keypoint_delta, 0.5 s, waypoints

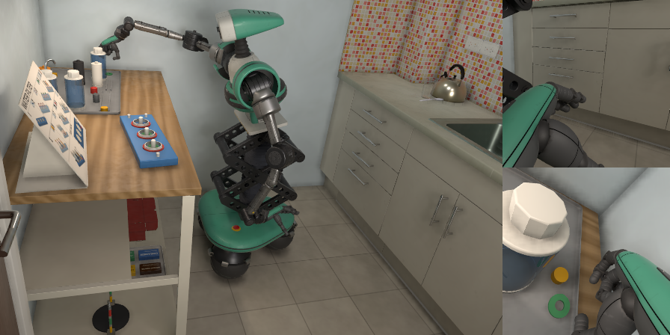R -679 612 2189, 0 100 0, -100 0 8, 27, tips 16 18 106, 16 76 107, 6 43 74, -10 40 66, -21 39 60. L 319 1099 1578, 83 55 -8, -40 48 -78, 96, tips 15 12 123, 21 -106 124, 4 -106 125, -13 -107 122, -28 -104 102. Base. Camera 1532, 6 47 88, 99 -12 0

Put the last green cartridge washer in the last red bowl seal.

R498584496503500500494499501t500500500i500500500m500500500r500500500l499500500 L500500500 B500500500
